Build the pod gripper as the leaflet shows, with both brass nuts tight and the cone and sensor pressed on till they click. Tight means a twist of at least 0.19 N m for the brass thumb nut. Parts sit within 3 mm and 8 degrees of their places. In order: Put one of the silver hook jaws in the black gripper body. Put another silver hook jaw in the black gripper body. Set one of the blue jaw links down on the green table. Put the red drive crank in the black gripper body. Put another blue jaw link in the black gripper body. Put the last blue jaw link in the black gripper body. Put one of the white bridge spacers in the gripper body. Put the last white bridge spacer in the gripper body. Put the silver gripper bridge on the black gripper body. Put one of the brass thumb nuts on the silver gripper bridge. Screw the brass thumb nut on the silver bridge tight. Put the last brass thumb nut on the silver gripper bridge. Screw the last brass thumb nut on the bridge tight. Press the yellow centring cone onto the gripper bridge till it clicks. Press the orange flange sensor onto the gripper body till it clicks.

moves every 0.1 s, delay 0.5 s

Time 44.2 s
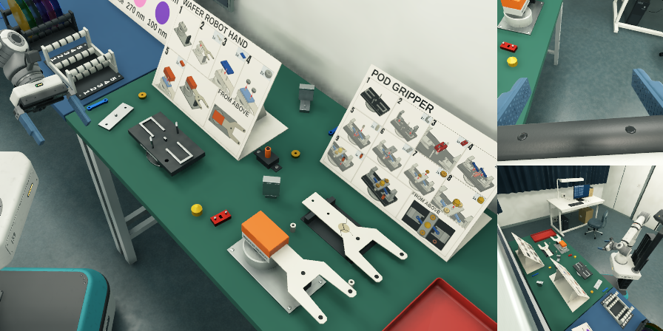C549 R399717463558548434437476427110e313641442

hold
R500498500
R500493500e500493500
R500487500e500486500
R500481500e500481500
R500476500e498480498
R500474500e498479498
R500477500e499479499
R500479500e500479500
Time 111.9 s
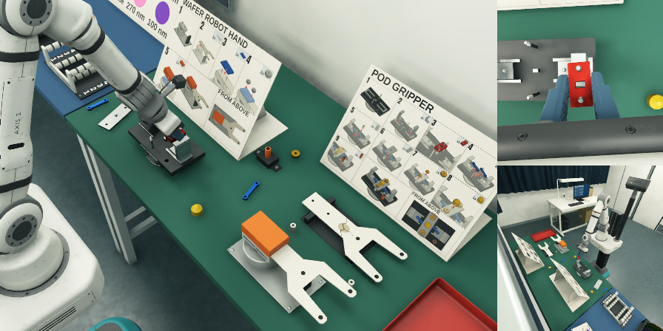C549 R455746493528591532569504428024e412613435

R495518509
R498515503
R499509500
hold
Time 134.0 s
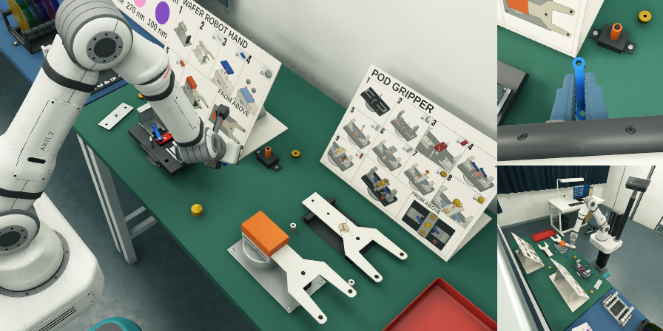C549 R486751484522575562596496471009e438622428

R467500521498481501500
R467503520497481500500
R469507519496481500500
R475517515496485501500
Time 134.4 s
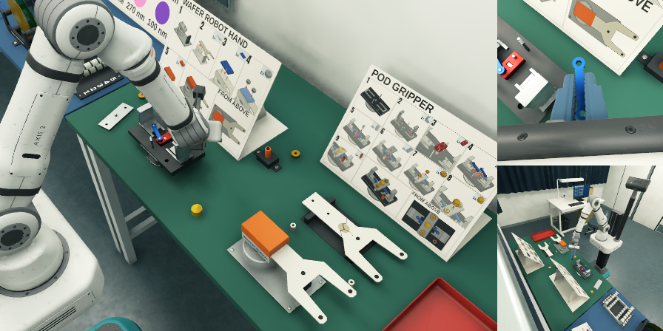C549 R471747494504576565600496499009e433620431

R483526509497489502500
R491529504498494501500
R497526501
R499519500
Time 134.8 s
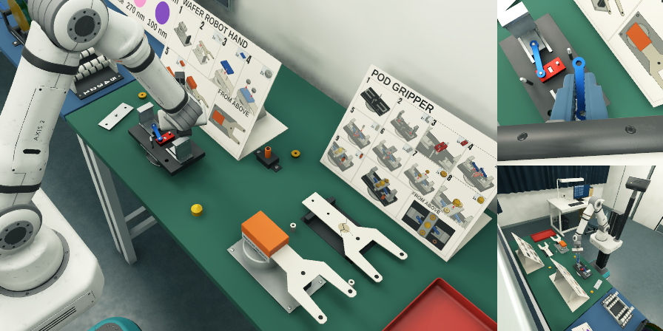C549 R456748503486579560596497527009e430622438

R500513500
R500506500
hold
hold
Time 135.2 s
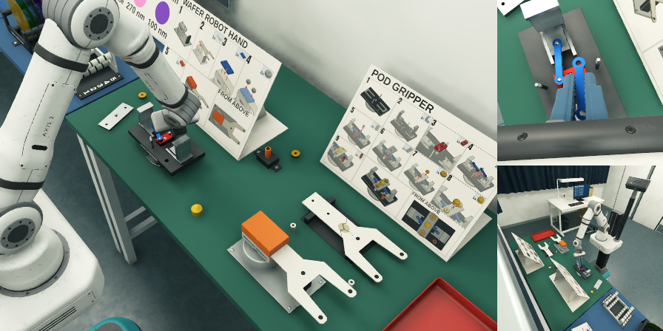C549 R450758507477581554592500540009e434629446

hold
hold
R500501499
R500502499
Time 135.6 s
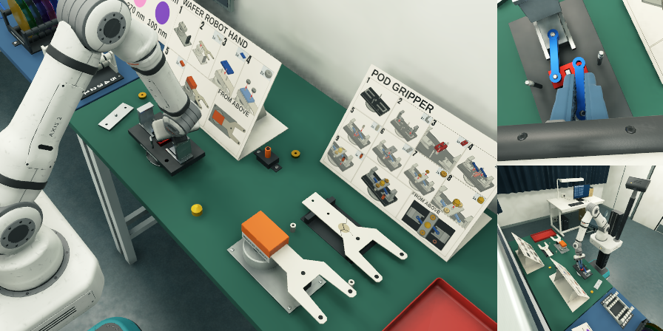C549 R450763507477581554592500540009e436631448

R500503500
R500503500501499500500
R500502500
R500502499
R500502500
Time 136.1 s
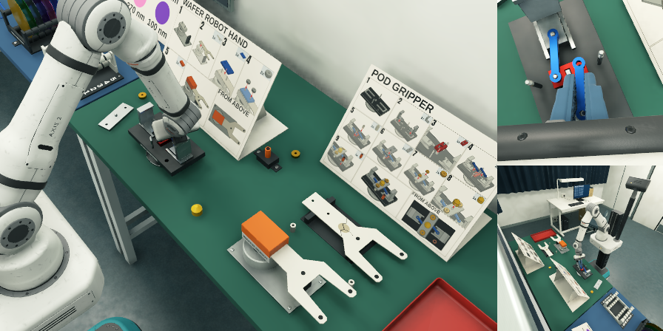C549 R450764507477581554592500539009e436632448

R500502500
hold
R500501500
R500502500
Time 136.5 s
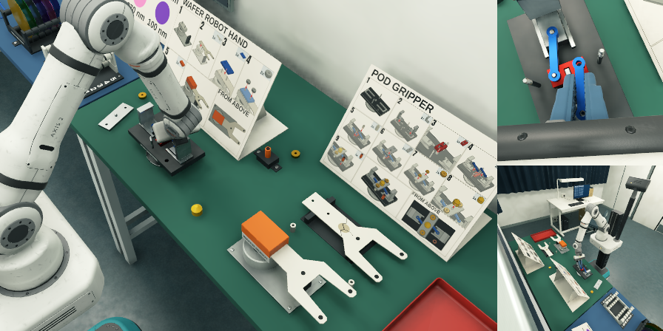C549 R450765507477580555592499540009e437633448

R500503500
R500503500
R500503500
R500503500
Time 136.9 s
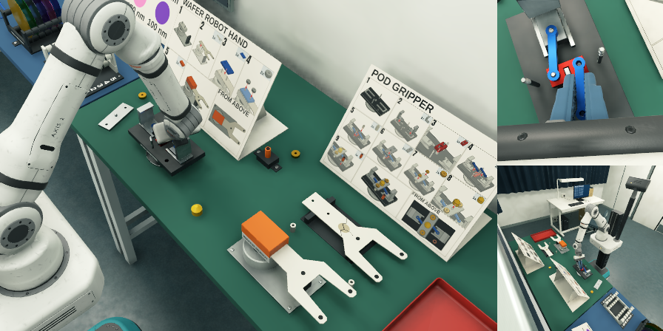C549 R450765507476580555592499540009e438633449

R500502500
R500502499
hold
hold
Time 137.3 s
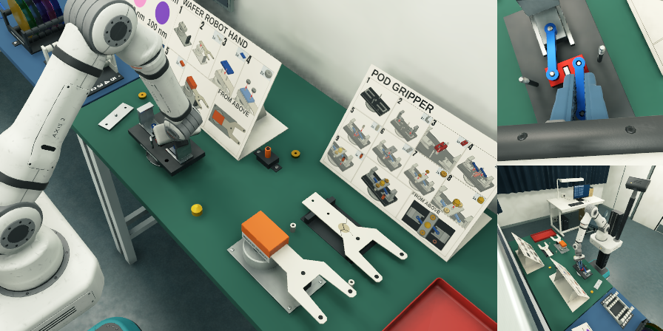C549 R450767507476580555592499540009e438634449

R500500500500500500500
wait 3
R500500500500500500510
R500500500500500500508
hold
hold
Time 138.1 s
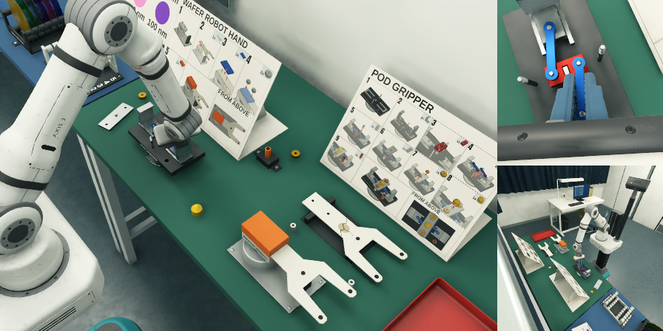C549 R450767507477581554591499540009e438634449

hold
hold
R500492500
R500482499
R500471499
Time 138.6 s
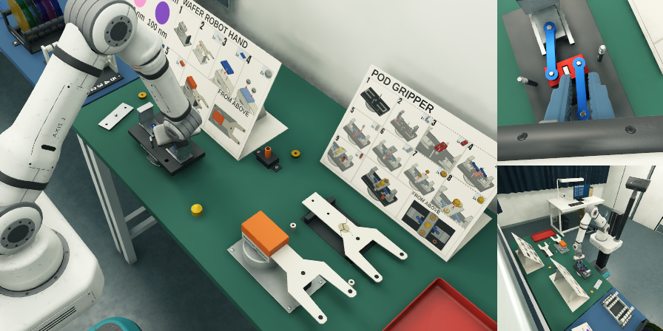C549 R450767507477581554591499540017e438634450

R501466499500499500519
R507467495501495496500
R514471489502491492500
R522480482501488490500
R528488478500487489500
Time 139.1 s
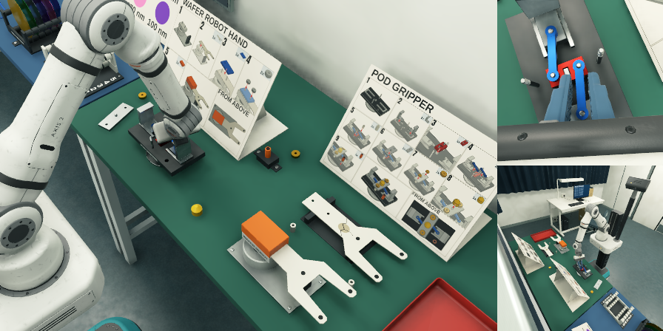C549 R450762507477581554591499540017e435630446

R532495476499486488500
R534497474499486488500
R534498473498486489500
R535499472497486489500
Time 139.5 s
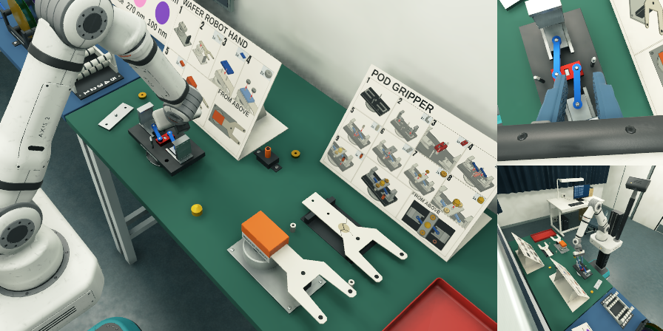C549 R454749504479582554587491548036e431622437

R536501472496486489500
R536502471496486489500
R536504471495485489500
R536505471494485490500
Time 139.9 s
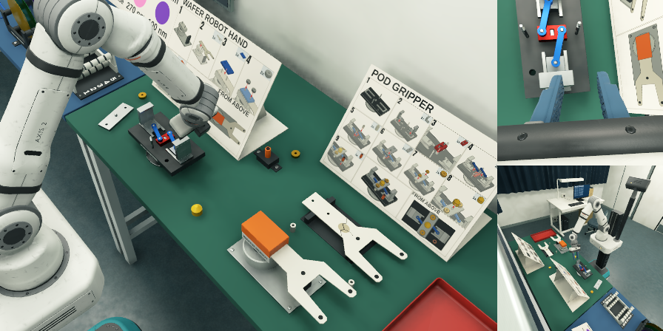C549 R468746493483586549573478565036e435621431

R536505471494486491500
R536506471494486491500
R535507471494485491500
R535509471493485492500
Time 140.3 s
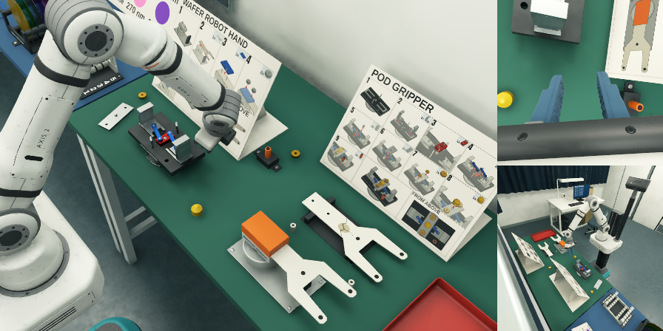C549 R484747480487591541553472580036e440623427

R534510471492485492500
R534512472492485493500
R532514473492485494500
R532516473491485494500
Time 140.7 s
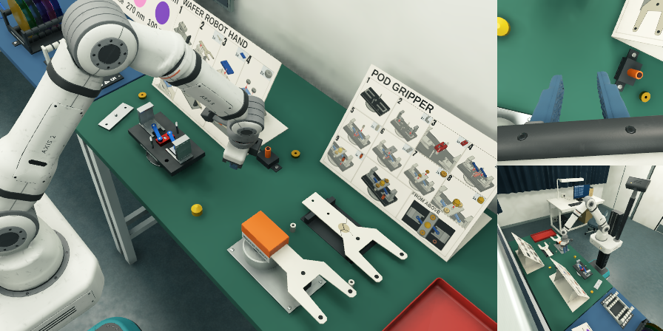C549 R499749468492595530530473592036e446626423

R531520474491485495500
R528524476491485497500
R521527481492487498500
R514526487494491499500
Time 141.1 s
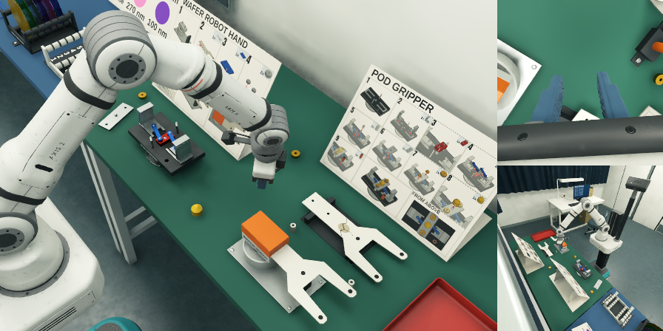C549 R514754456497598518506482598036e454632422

R507521493497495500500
R503515496498497501500
R501508498
hold
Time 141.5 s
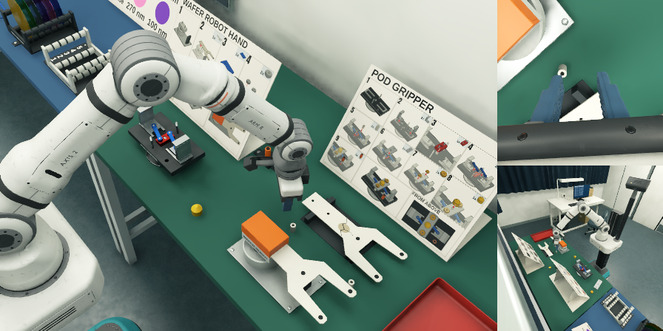C549 R526763445500600505484495599036e463642421

hold
hold
R500505500
R500512499
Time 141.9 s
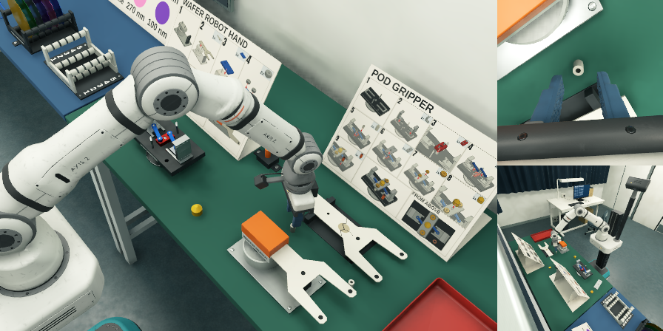C549 R530771442499600500476500597036e467647422

R500517499
R500519499
R500516500
R500512500
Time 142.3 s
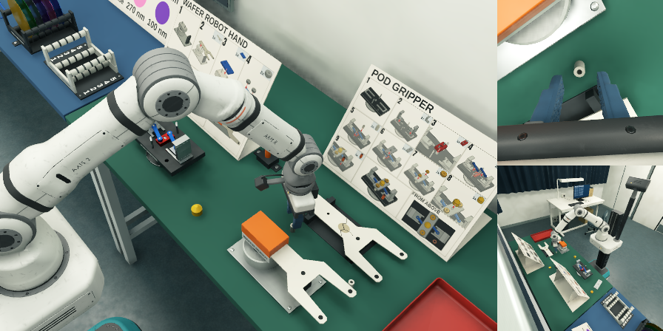C549 R529772442500600500476500597036e467648422

R500507500
R500504500
hold
R500500500
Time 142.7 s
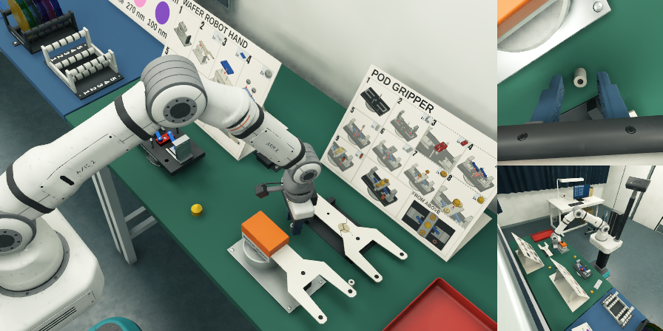C549 R529780441499600500476500597036e470653423

R500500500500500500464
hold
hold
hold
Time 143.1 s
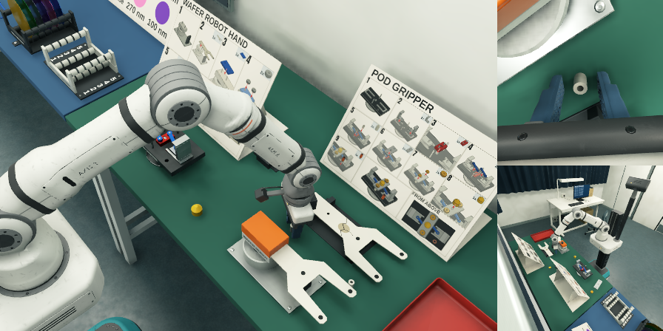C549 R530782441499600500476500597036e471654423

hold
hold
hold
hold
R500492500
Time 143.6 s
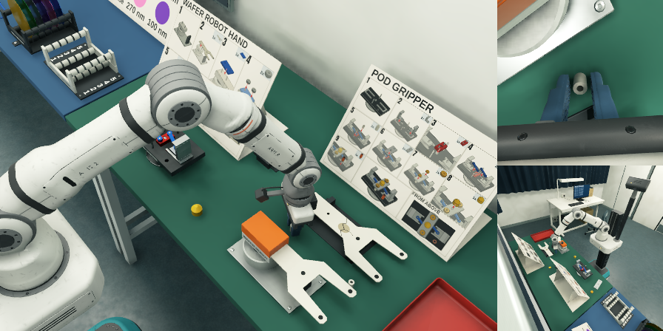C549 R530782442499600500476500597014e471654423

R500484500
R498474502500500499500
R495468505500501498500
R487463513501501498500
R479463521501500498500
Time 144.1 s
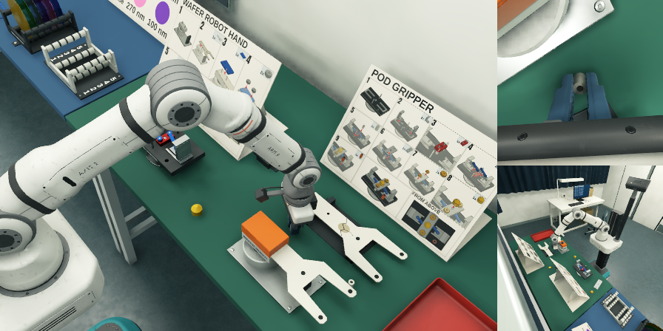C549 R530781442499600500476500597013e470653423

R471467528
R467473532500499500500
R464480535500498501500
R463484536500497501500
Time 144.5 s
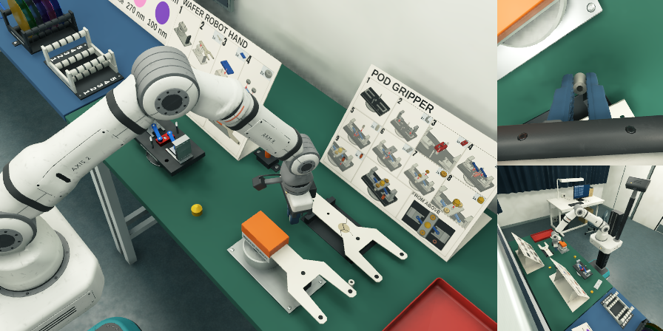C549 R527768444502600501477500597013e464644423

R462488536500497501500
R461490536500497501500
R461492537500497501500
R461493537500496501500
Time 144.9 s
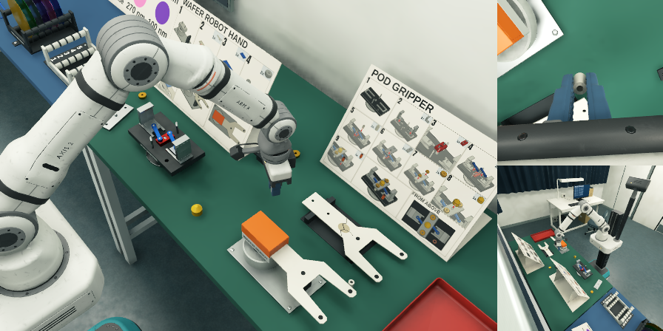C549 R514756458503600501475500597013e452633428

R461496537500495501500
R461497537501495501500
R461498537501496501500
R461499537500496501500
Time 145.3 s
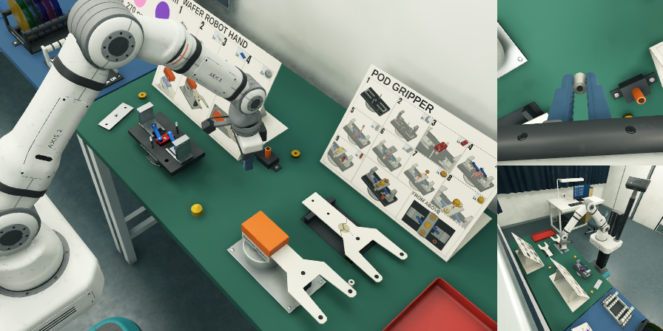C549 R497751474502600501471500596013e441628435

R461501537500496501500
R461503538500496500500
R461506537500496500500
R463508536500496500500
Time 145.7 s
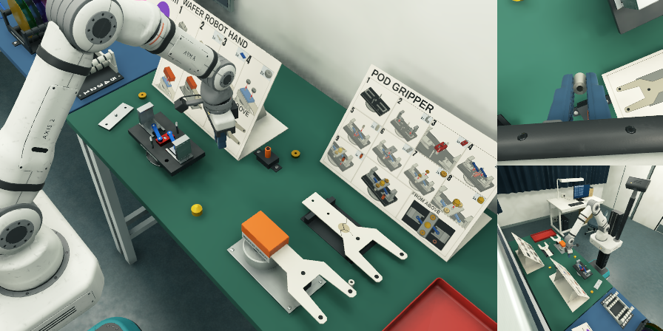C549 R480750490501600501464499593013e433626443

R470510529
R478511520500499501500
R488511511
R495509504500500501500
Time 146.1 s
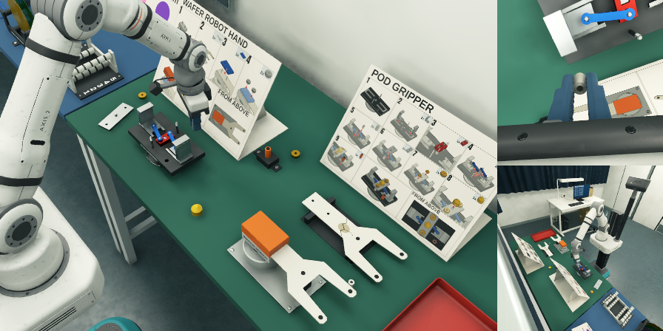C549 R463751506501600501459500591013e425628452

R499505501
hold
hold
hold
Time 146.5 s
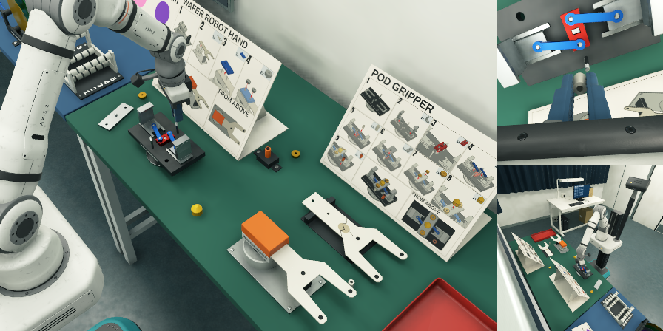C549 R453756516500600500457500590013e421631458

R500501500
R500502501
R500503502
R500503502
R500503501
hold
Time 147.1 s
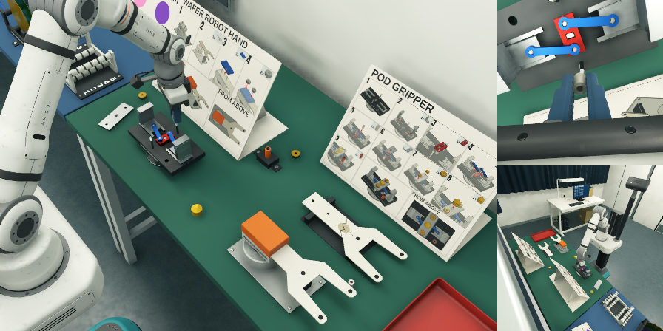C549 R453757516500600500457499590013e421632459

R500501500
R500501499
R500502499
R500502500
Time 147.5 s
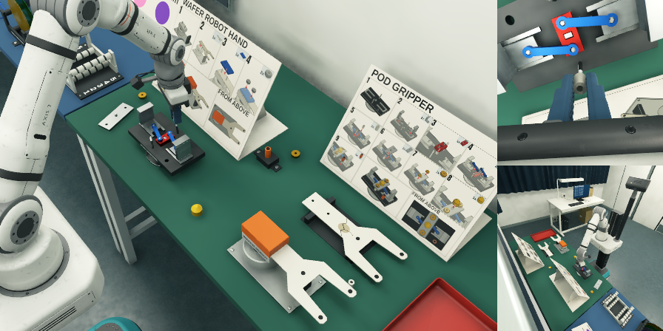C549 R453759517500600500457500590013e422633460

R500503500
R500504500
R500505500
R500505500
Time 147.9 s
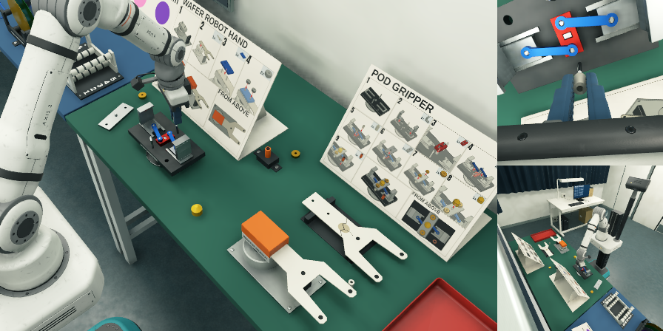C549 R453759517500600500457500590013e422634461

R499504500
hold
R500502500
R500502500
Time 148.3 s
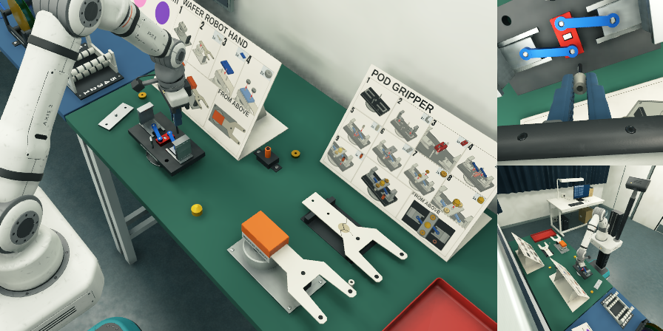C549 R453761517500600500457500590013e422635461

R500503500
R500504500
R500505500
R500505500
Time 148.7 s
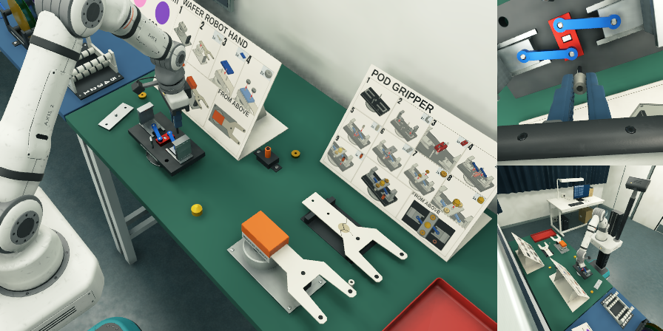C549 R453762517500600500457500590013e423635462

R500505500
R500505500
R500506500
R500506499
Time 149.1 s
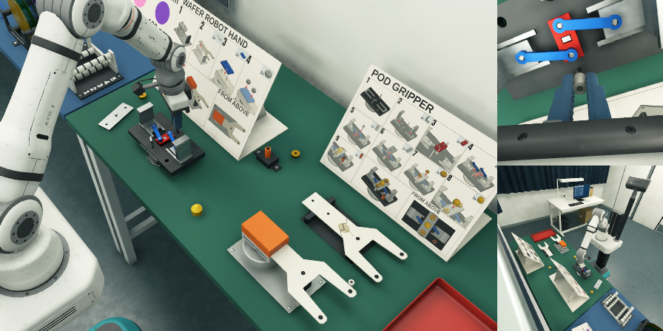C549 R453764517500600500457500590013e423636463

R500505500
R500505500
R500505500
R500505500
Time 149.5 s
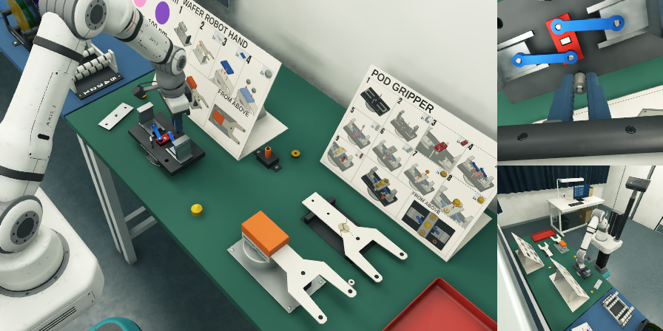C549 R453766517500600500457500590013e424638464

R500504499
hold
R499501500
hold
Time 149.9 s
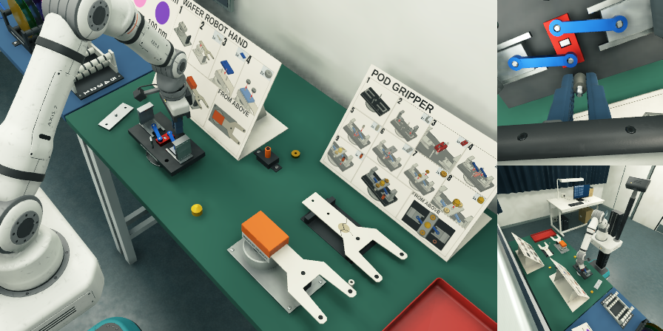C549 R453769517500600500457500590013e424639465

hold
hold
R500500500500500500510
R500500500500500500508
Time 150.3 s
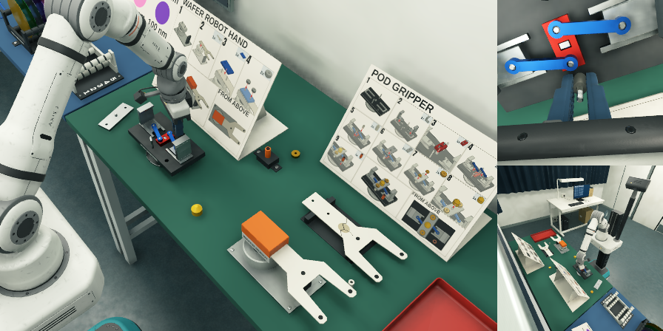C549 R453770517500600500457499590013e424640465

hold
hold
hold
hold
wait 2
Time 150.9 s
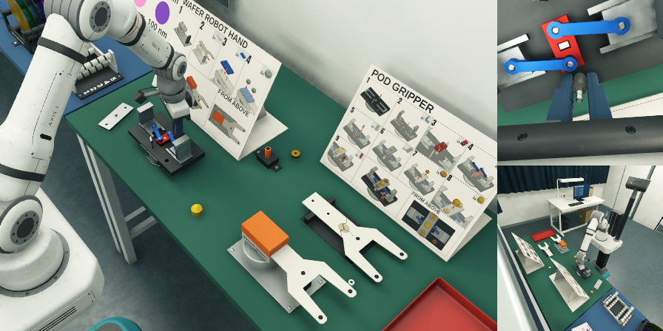C549 R453770517500600500457500590021e424640465

R500491500
R500481500
R500471500
R501465498500500500515
R509463491500499500500
R518466482500498500500
R526476472499498501500
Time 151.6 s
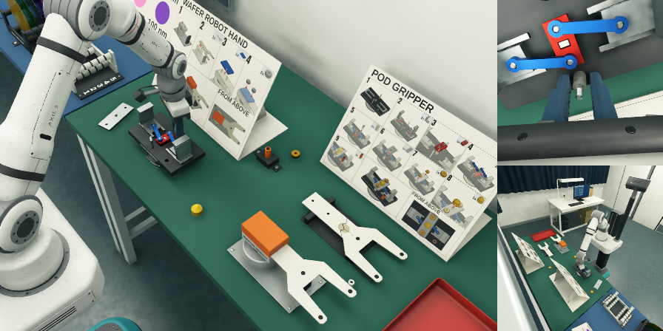C549 R453767517500600500457500590021e424638464

R532487465
R535494462498500501500
R535495461498500502500
R535497461
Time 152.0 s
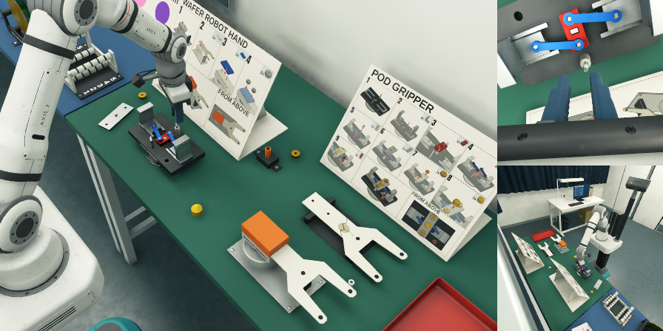C549 R457752513500600501456499590030e422629455

R535498462499501501500
R535499462499502501500
R536499462499502501500
R536500462499501501500
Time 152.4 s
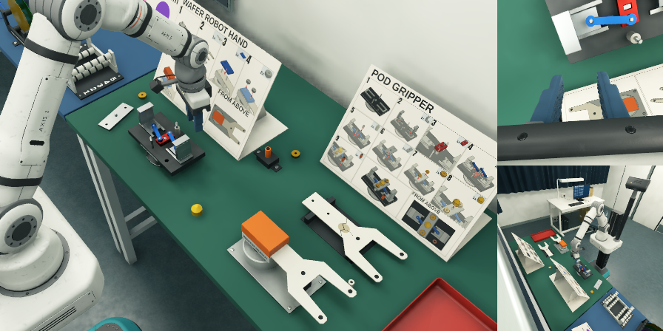C549 R471748497498600499455500589036e428626446

R535501462499501501500
R535502463500502501500
R536502463
R536502462500501500500
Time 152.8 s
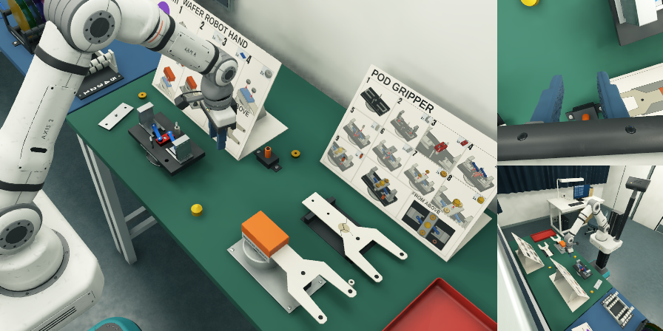C549 R486747480496600498457500590036e436626438

R536503462500501500500
R536504463
R536504463501500499500
R536505463
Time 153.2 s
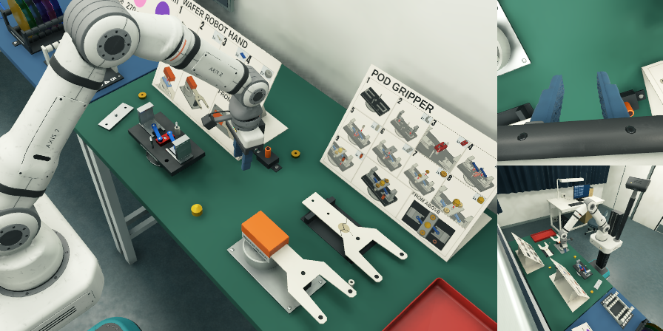C549 R502748464494600498458500591036e445628431

R536505462
R536507463501500498500
R536508463
R536509463501499498500
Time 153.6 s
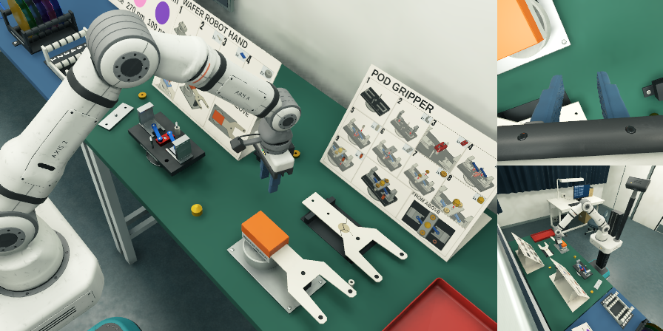C549 R517750448494600498459499591036e454632423

R536511463500498498500
R536513464500498497500
R535514464500498497500
R534518465500497497500
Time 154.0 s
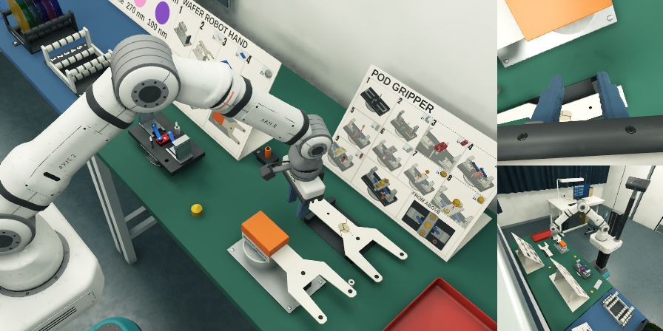C549 R533752432496600500459498591036e462639415

R531522467500497498500
R524524474500497499500
R517523482
R509519491500498500500
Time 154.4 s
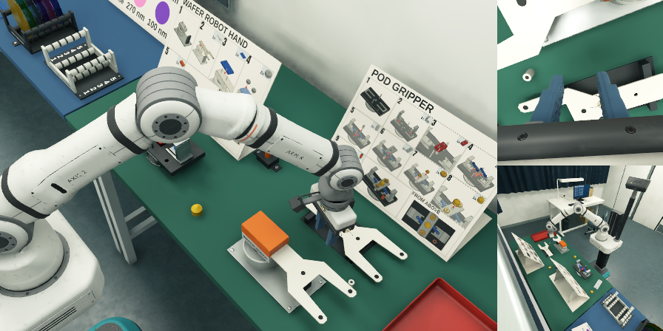C549 R548757416499600500456499590036e471649407

R504514497
R501507499
hold
hold
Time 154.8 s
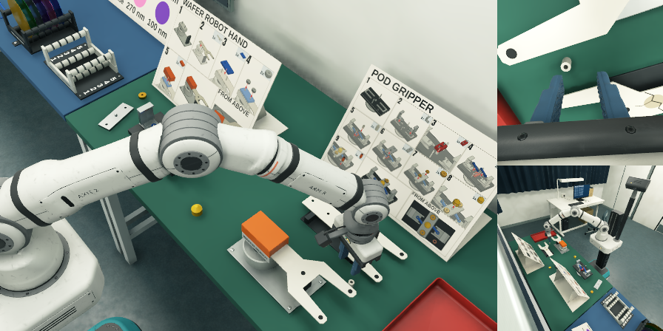C549 R559767404500600500453500588036e479662401

hold
R501505498
R501511496
R501517496
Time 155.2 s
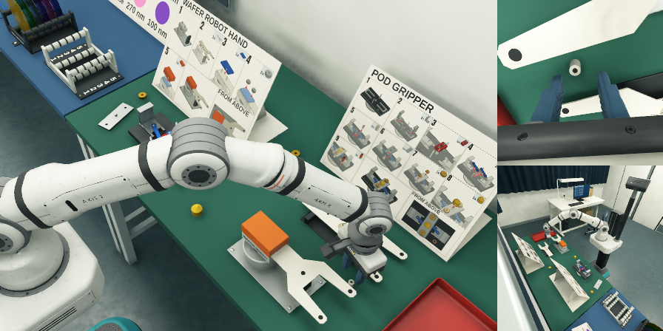C549 R560771403500600500452500587036e480665400

R500519497
R500517498
R500512499
R500508500
